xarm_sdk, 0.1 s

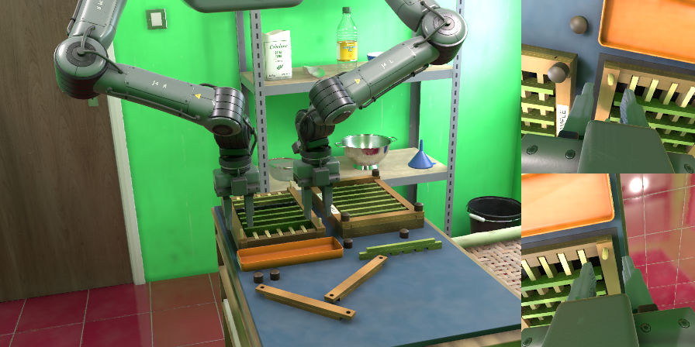R 250 -84 78, 0 0 -100, 0 -100 0, 35. L 250 96 77, 0 1 -100, -1 -100 -1, 35. Base. Camera 1414 -254 594, -93 18 -33, 21 98 -5
right.set_servo_cartesian([250.1, -84.4, 78.2, 179.9, 0.0, -0.1])
right.set_gripper_position(318)
left.set_servo_cartesian([250.1, 96.5, 77.2, -179.7, 0.1, -0.4])
left.set_gripper_position(318)
base.move(0.0, 0.0, 0.0)

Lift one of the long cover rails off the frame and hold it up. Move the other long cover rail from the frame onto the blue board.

right.set_servo_cartesian([250.2, -83.7, 60.7, 179.9, 0.0, -0.1])
left.set_servo_cartesian([250.5, 96.5, 60.8, -179.7, 0.1, -0.4])
base.move(0.1, 0.0, 0.0)
